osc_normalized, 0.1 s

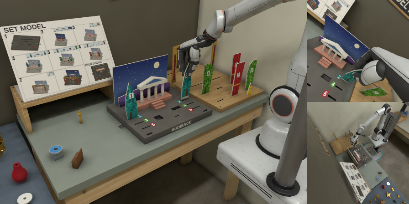R 557 49 974, 3 3 -100, 98 18 4, 0, tips 21 54 176, 33 76 178, 9 75 177, -14 61 79, -31 60 72. Base. Camera -344 761 1436, 76 -44 -48, -50 -86 1

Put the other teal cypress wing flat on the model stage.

[0.002, 0.001, -0.006, 0.000, 0.000, 0.000, 1.00, 0.000, 0.000, 0.000, 0.000, 0.000, 0.000, 0.000, 0.000, 0.000, 0.000, 0.000, 0.000, 0.000, 0.000, 0.000, 0.000, 0.000, 0.000]
